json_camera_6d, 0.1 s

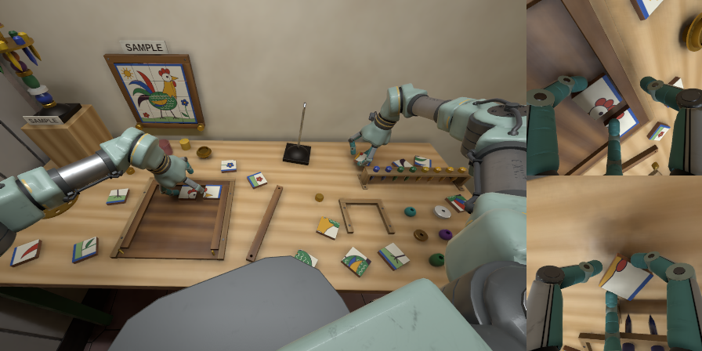R 364 -74 798, -12 60 79, 78 55 -30, 49, tips 0 -26 144, 33 13 145, -33 14 145. L -243 28 695, 16 37 91, -3 -92 38, 77, tips 0 46 146, 41 -24 147, -41 -24 147. Base. Head -21 47. Camera 570, 0 -68 -73
{"right": {"position": [0.364, -0.074, 0.798], "rotation": [0.613, -0.579, 0.537, 0.781, 0.549, -0.299], "gripper": 0.049, "thumb": [0.000, -0.026, 0.144], "index": [0.033, 0.013, 0.145], "middle": [-0.033, 0.014, 0.145]}, "left": {"position": [-0.243, 0.028, 0.695], "rotation": [-0.987, 0.086, 0.139, -0.026, -0.923, 0.383], "gripper": 0.077, "thumb": [0.000, 0.046, 0.146], "index": [0.041, -0.024, 0.147], "middle": [-0.041, -0.024, 0.147]}, "base": [0.000, 0.000, 0.000], "head": [-0.368, 0.820]}

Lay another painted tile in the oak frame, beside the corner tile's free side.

{"right": {"position": [0.324, -0.083, 0.762], "rotation": [0.578, -0.598, 0.556, 0.806, 0.523, -0.275], "gripper": 0.034, "thumb": [0.000, -0.025, 0.144], "index": [0.019, 0.010, 0.142], "middle": [-0.018, 0.011, 0.141]}, "left": {"position": [-0.225, 0.026, 0.696], "rotation": [-0.985, 0.091, 0.145, -0.029, -0.923, 0.384], "gripper": 0.077, "thumb": [0.000, 0.046, 0.146], "index": [0.040, -0.024, 0.147], "middle": [-0.040, -0.024, 0.146]}, "base": [0.000, 0.000, 0.000], "head": [-0.367, 0.820]}
